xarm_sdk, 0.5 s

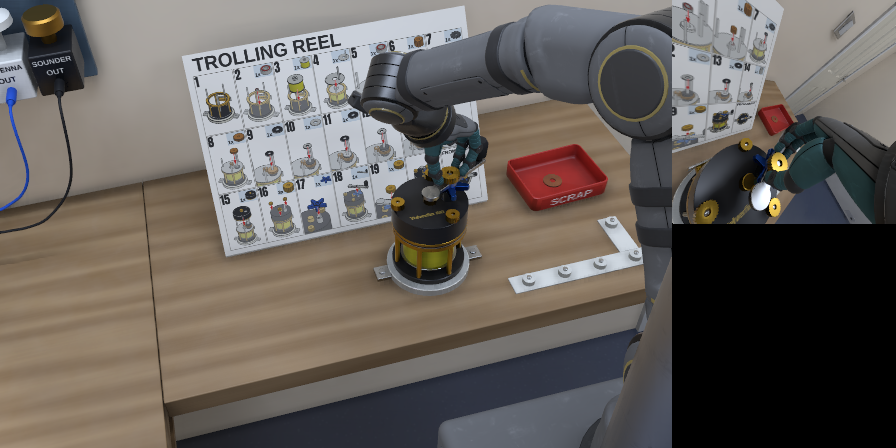R 493 64 993, 0 0 -100, 40 -92 0, 25, tips 12 20 105, 20 57 105, 5 57 106. Base. Camera -220 350 1658, 70 -13 -70, -23 -97 -6
arm.set_servo_cartesian([492.6, 64.3, 992.6, -180.0, -0.1, 23.7])
arm.set_gripper_position(259)
arm.move_thumb(11.6, 19.9, 104.6)
arm.move_index(20.4, 57.5, 105.0)
arm.move_middle(5.4, 56.5, 105.5)
base.move(0.0, 0.0, 0.0)

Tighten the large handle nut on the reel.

arm.set_servo_cartesian([490.1, 64.5, 992.3, -179.8, -0.2, 87.9])
arm.set_gripper_position(328)
arm.move_thumb(11.6, 16.3, 104.6)
arm.move_index(20.4, 60.5, 105.0)
arm.move_middle(5.7, 61.0, 105.6)
base.move(-0.1, -0.1, 0.0)
